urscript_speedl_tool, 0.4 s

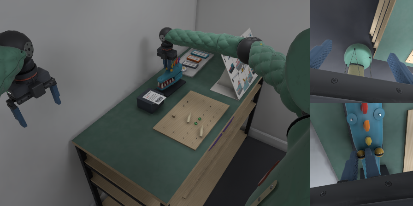R 43 855 1342, 0 100 1, 82 0 -57, 15. L -360 508 576, 0 100 0, 58 0 81, 110. Base. Camera 1007, -2 65 76, 100 4 0

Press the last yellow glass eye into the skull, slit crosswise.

speedl(in_tool([0.003, -0.003, -0.011, 0.00, 0.00, 0.00]), a=5) # right
rq_move(255) # right
speedl(in_tool([0.002, 0.002, 0.001, 0.00, 0.00, 0.00]), a=5) # left
rq_move(0) # left
set_base([0.000, 0.000, 0.000])
